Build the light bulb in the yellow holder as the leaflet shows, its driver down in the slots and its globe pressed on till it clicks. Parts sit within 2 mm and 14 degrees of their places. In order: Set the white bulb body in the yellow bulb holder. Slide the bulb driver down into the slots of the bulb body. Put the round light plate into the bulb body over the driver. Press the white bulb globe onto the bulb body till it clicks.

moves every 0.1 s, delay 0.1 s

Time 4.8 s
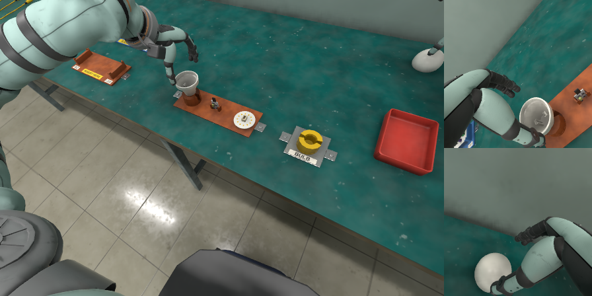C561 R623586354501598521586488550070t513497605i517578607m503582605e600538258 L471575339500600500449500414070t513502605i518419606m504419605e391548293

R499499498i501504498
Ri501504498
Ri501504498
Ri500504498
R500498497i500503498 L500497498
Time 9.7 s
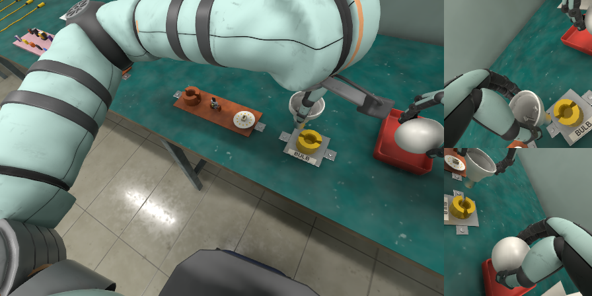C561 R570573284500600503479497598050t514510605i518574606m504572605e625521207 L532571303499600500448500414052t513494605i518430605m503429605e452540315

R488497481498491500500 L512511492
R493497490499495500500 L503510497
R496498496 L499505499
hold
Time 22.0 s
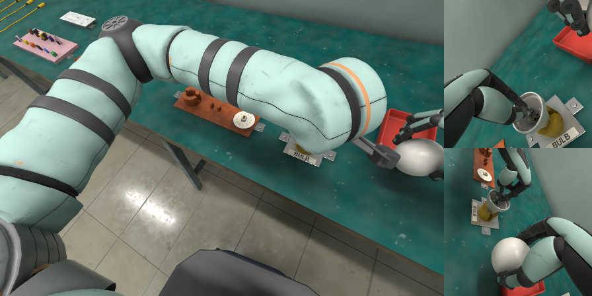C561 R566573277500600500468500595050t513510605i517573607m503571605e625520202 L537581299505600508453509412000t513465605i514454606m505462554e460545313

L499503500t500494498i501506498
L498504500t500498499i500502499
L498504499t500501500i500499500
L499503499t500501500i500499500
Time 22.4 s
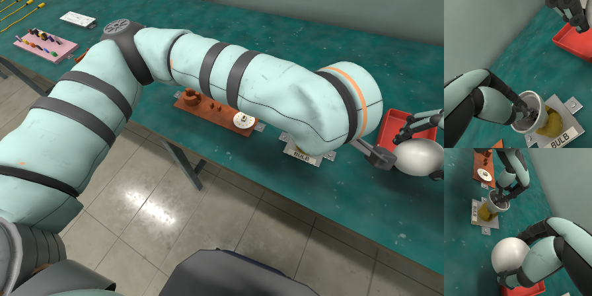C561 R566573277500600500468500595050t513510605i517573607m503571605e625520202 L537583299505600508453509412000t513466605i514454606m505462554e460546313

L499501499
Lt500501500i500499500
Lt500504500i499496500
Lt500505500i499495500
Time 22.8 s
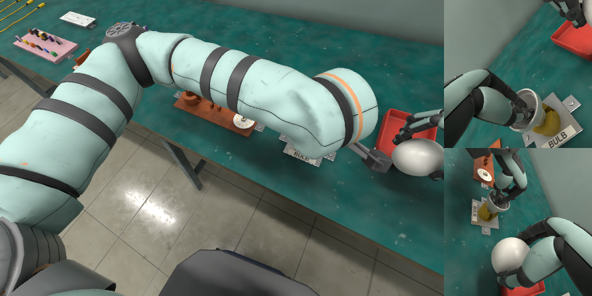C561 R566573277500600500468500595050t513510605i517573607m503571605e625520202 L537584299505600508453509412000t513467605i514453606m505462554e460547313

Li499497500m500500501
Lt500502500i500499500m500502503
L499497499t500502500i500499500m500500503
L499490499t500505500i500496500m500502504
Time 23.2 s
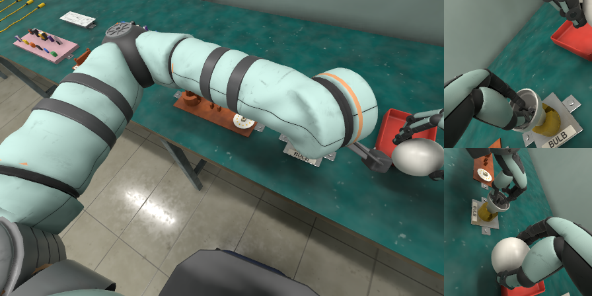C561 R566573277500600500468500595050t513510605i517573607m503571605e625520202 L537584299505600508453509412003t512471605i513449606m505463555e460547313

L496482501t500502500i500499500m500500506
L485482506t500505500i499496500m500500505e486493503
L474486513500499500500i500497500e472499505
L465496519e461506504
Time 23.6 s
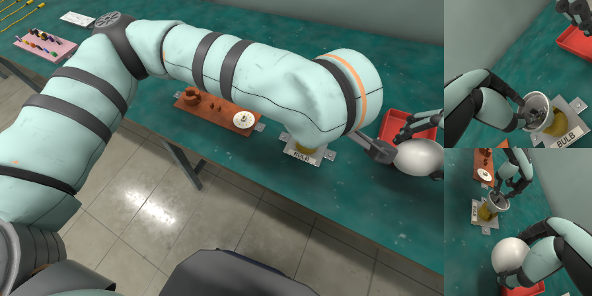C561 R566573277500600500468500595050t513510605i517573607m503571605e625520202 L535579301505600508453509412007t512475605i513446606m505464561e457544314

L460506521499499501500m500500501e454513501
L460513520499498501500e453518498
L462516520e454519495
L464516519500499501500e456518492
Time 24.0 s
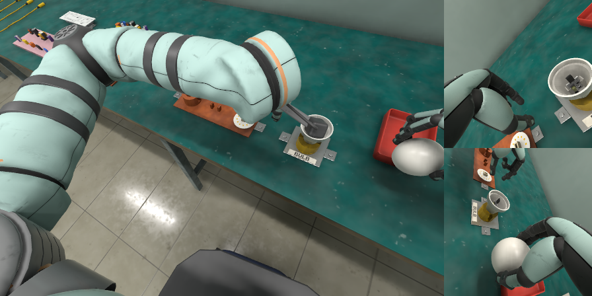C561 R566573277500600500468500595050t513510605i517573607m503571605e625520202 L519581310504600507455508411011t512477605i513444606m505464562e438548315

L468514517500499501500
L476510512
L484506507500499500500
L492502503
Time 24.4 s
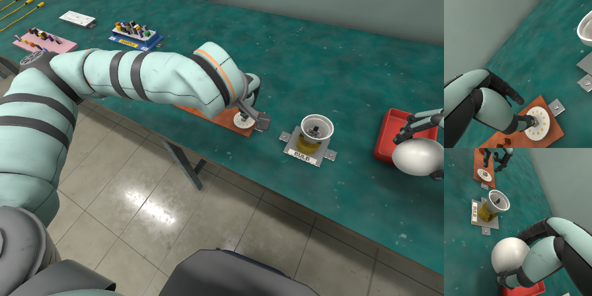C561 R566573277500600500468500595050t513510605i517573607m503571605e625520202 L505587317503600507456508411011t512477605i513444606m505464562e421554311

hold
hold
hold
hold
hold
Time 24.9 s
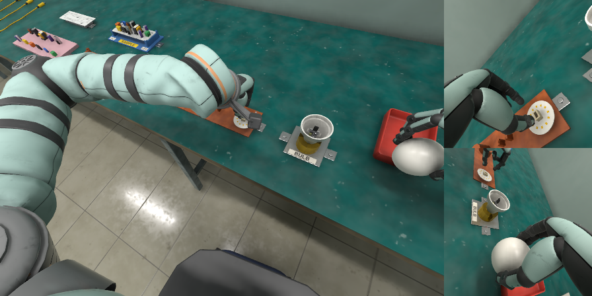C561 R566573277500600500468500595050t513510605i517573607m503571605e625520202 L503588318503600507456508410011t512477605i513444606m505464562e419554310

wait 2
L501506499
L501514499t501496500i500504500
L500516499t500494500i500506500
L499514499i500507500
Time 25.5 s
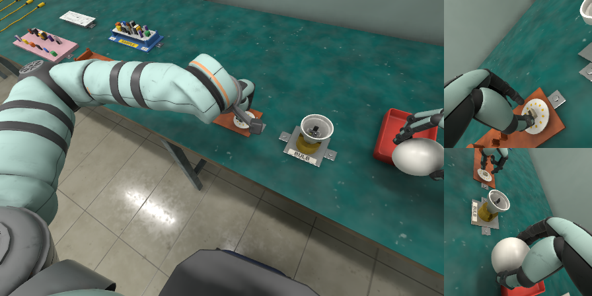C561 R566573277500600500468500595050t513510605i517573607m503571605e625520202 L504593318503600507456508410009t513476605i513445606m505464562e419556310

L499507499500500500500t500495500i500507500
Lt500498500i500503500
Lt500495499i501506498
Lt501491497i502510496m500500497
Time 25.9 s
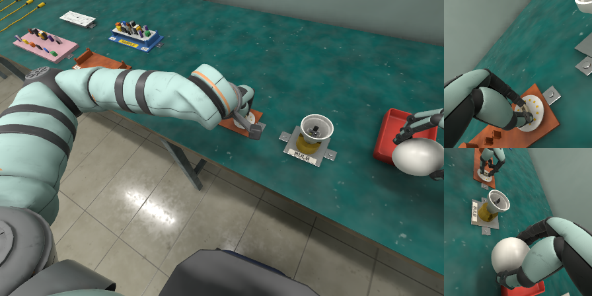C561 R566573277500600500468500595050t513510605i517573607m503571605e625520202 L504595318503600507456508410004t513473605i513449607m505464562e419559309

L499499499499501500500t501490496i502511495
L499494499500506500500t501488496i502512496
L500487499500512500500m500500497
L503480498500519500500t501489497
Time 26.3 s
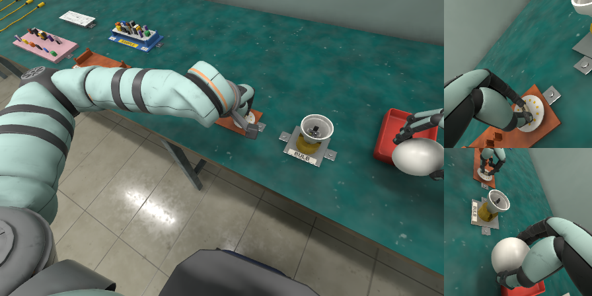C561 R566573277500600500468500595050t513510605i517573607m503571605e625520202 L504594318503600506450507413002t513472604i513451605m505463560e417559309

L506477496500524500500m500500497
L511479492500527500500
L516482490500528500500
L520483488500529500500m500500497
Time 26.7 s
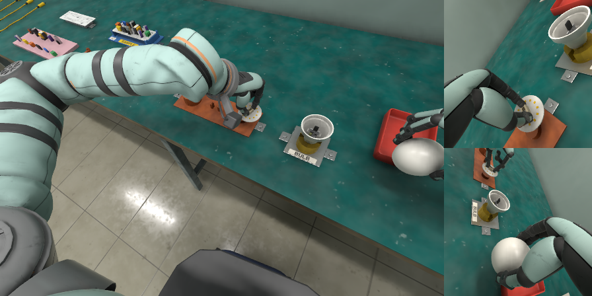C561 R566573277500600500468500595050t513510605i517573607m503571605e625520202 L508586316505600505422507437003t512472605i513451606m506463557e414555308

L521484488500529500500
L522486487500528499500
L522487487500528499500
L522489487500529500500m500499499e525507506
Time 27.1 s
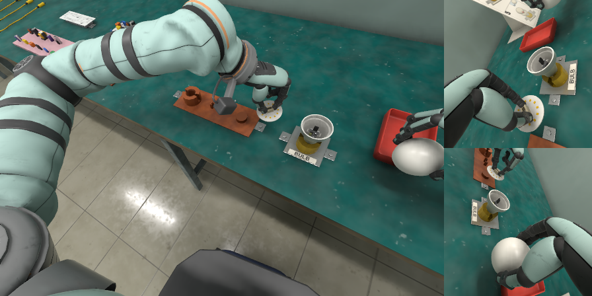C561 R566573277500600500468500595050t513510605i517573607m503571605e625520202 L518579310507600502403507476003t512472605i513451606m506463554e419554310

L522493487500529500500e529509506
L523496486500528500500e532509505
L524498486500528500500
R499498499 L523499486500527499500
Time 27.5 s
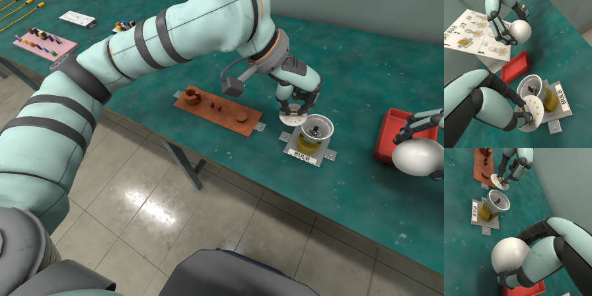C561 R566573277500600500468500595050t513510605i517573607m503571605e625520202 L528577305506600498402507520003t512472605i513451606m506462553e432557313

L521500487500525499500
L516500490500519500500
L510499493501512500500
L504499496501506499500
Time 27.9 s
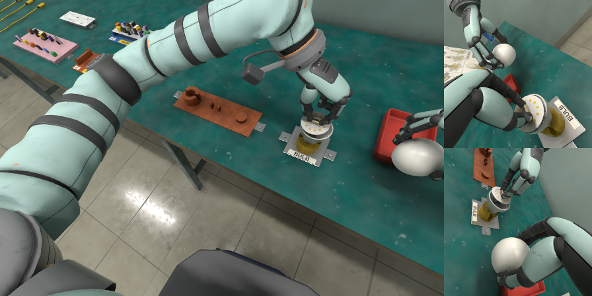C561 R566573277500600500468500595050t513510605i517573607m503571605e625520202 L536578300506600496414507551003t512472605i513451606m506462553e445559314

hold
L499499500500500500500
hold
L499498499
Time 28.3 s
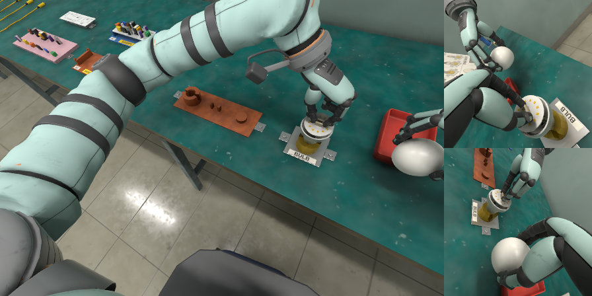C561 R566573277500600500468500595050t513510605i517573607m503571605e625520202 L538578299506600496416507554003t512472605i513451606m506462553e448559313

L499498499
L499499500499498502500
L499501500498497504500
L499501499498497504500
L500501499498497504500
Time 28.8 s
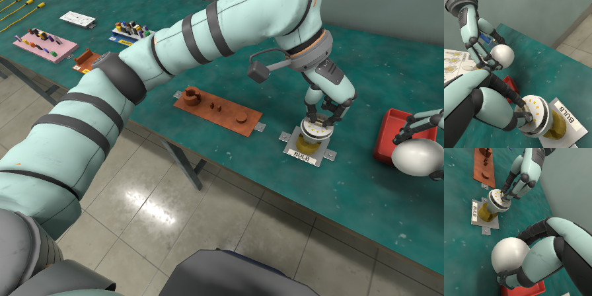C561 R566573277500600500468500595050t513510605i517573607m503571605e625520202 L537578300503600495415505552003t512472605i513451606m506462553e448558314

L499502499
L499503499
L499503500500500500500
L499503500
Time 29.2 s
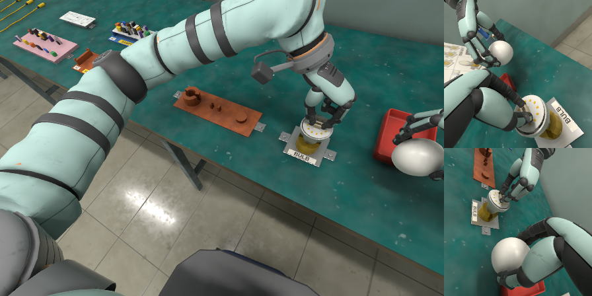C561 R566573277500600500468500595050t513510605i517573607m503571605e625520202 L537580299499600493413503549003t512472605i513451606m506462553e449557314

L499504500
L499503500
hold
L499499499
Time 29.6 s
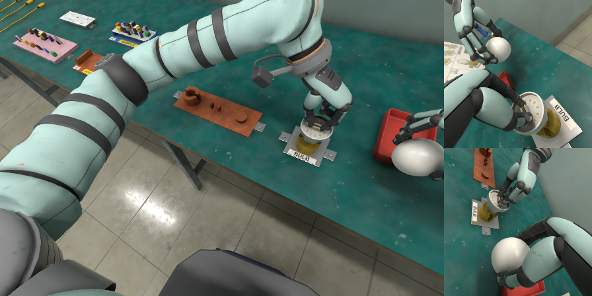C561 R566573277500600500468500595050t513510605i517573607m503571605e625520202 L537582300499600493413503549003t512472605i513451606m506462553e449559313

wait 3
Lt501494499i501505499
Lt499500500i500501500
Lt500501500i500499500
Lt500502500i500499500
Lt500502500i500498500
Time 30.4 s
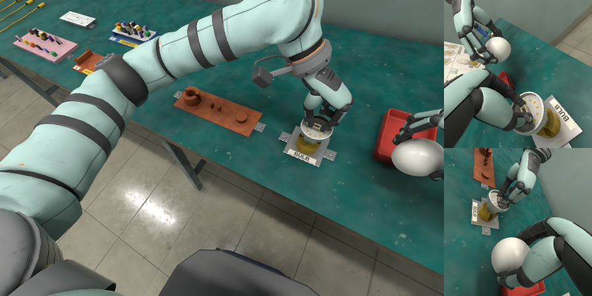C561 R566573277500600500468500595050t513510605i517573607m503571605e625520202 L538582300499600493413503549005t512474605i513449606m506462553e449559313

Lt500503500i499497500
Lt500505500i499494499m500500502
Lt500505500m500502504
Lt501505500m500501506
Lm500500503
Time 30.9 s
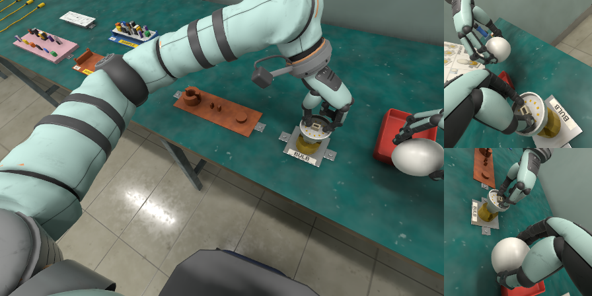C561 R566573277500600500468500595050t513510605i517573607m503571605e625520202 L538582300499600493413503549011t512478605i513444605m506463556e449559313

L499493499t501507499i500495499m500500502
L498483500500499500500m500500502
R494498503500501501500 L488478504501493500500t500502500i500497500
R486498509501502503500 L470482511502484500500t499498500i500500501m500500504
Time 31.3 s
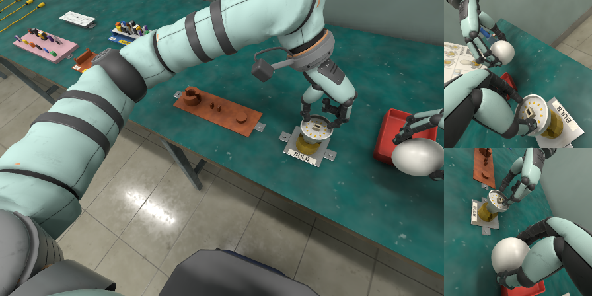C561 R565573277500600500468500595050t513510605i517573607m503571605e625520202 L537578300499600493412503547020t513484604i512440604m506464559e449557314

R474499518502504505500 L457489517502477500500
R463499527503506507500 L451494519502473501500
R458500531503506508500 L452496520502473501500
R457503532504507508500 L455497518502475501500e452491487
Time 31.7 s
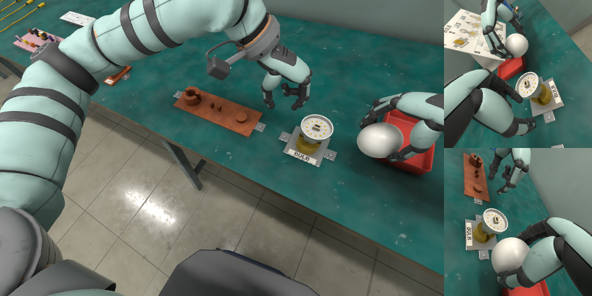C561 R553573287492600503475495597050t513510605i517573607m503571605e624521216 L519574308501600497401501513017t512481604i512440605m506464562e429551313

R462505528504507508500 L463497514502479501500e462493487
R471506520503505507500 L474497510502485501500
R483505511502503504500 L486497505501492501500
R494502504 L495499501
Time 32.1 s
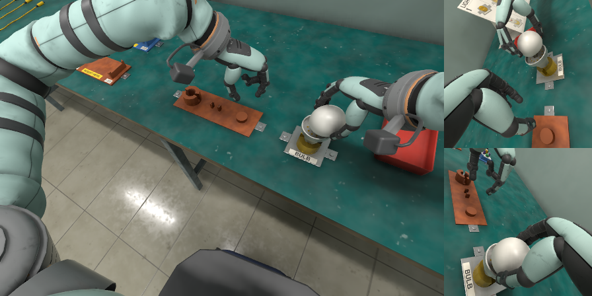C561 R538576298482598508484489598050t513509605i517573607m503571605e617526236 L505573314501600500401501485017t512481604i513440605m506464562e411546307

L499499499
hold
hold
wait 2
R501498498
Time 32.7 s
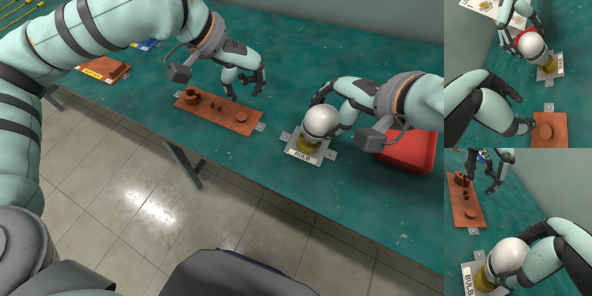C561 R537576299481598509484488598052t513508605i517574607m503572605e616527238 L504573314500600500401500484017t512481604i513440605m506464562e410546307

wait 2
R500499499
hold
Rt500521497i500495500
R499501500501500501500t501532492i500487499m501483496
R499504501t502536490i500483499m501482496
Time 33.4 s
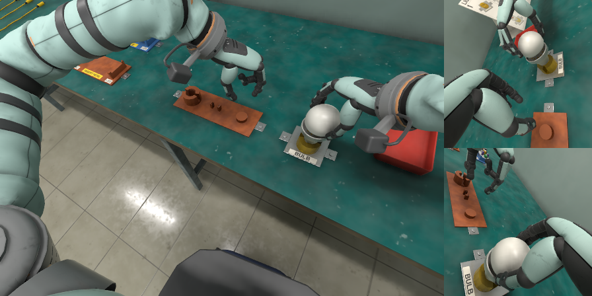C561 R538576298481598509484488598052t513508605i517574607m503572605e616527238 L504573314500600499401500484017t512481604i513440605m506464562e410546307

R500505501t502537489m500481495
R500505500i499483499m500480495
R500507499
R500508498
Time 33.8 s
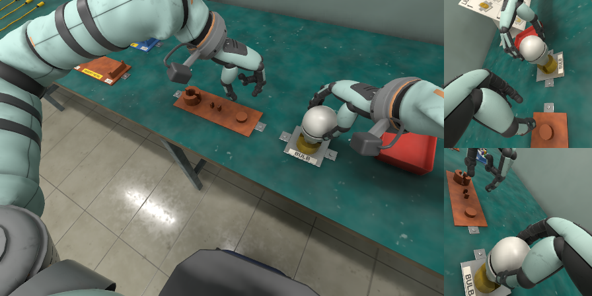C561 R538579299480598509484487598050t513510604i518573607m503572605e616529238 L504573314500600499401500484017t512481604i513440605m506464562e410546307

R500508498
R500510499
R501510500t503536490m501482497
hold
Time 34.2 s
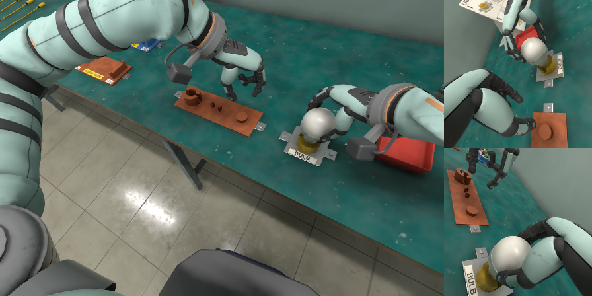C561 R538580300480598511484486598050t513511604i517574607m503573605e617531239 L504573314500600500401500484017t512481604i513440605m506464562e410546308

hold
R500504500
R500499500e499498501
R500496500e499495500
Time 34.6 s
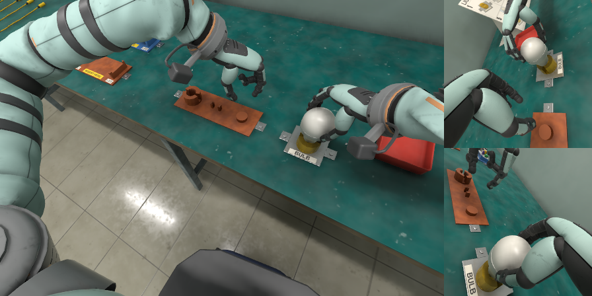C561 R538580300480598510484487598050t515511604i518574607m503573605e617530239 L504573315500600500401500484017t512481604i513440605m506464562e410546308

R500494499e500495499
hold
R499496498
hold
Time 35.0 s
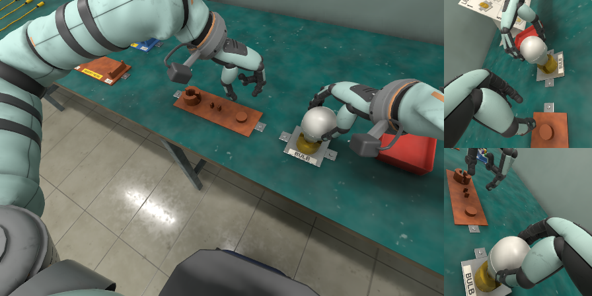C561 R538579299480598509484488598050t514510604i517574607m503573605e616528238 L504573314500600499401500484017t512481604i513440605m506464562e410546307

hold
R500501499500500501500
R500503499t501528494i500486500m501486498
Rt500510499i500495500m500495500
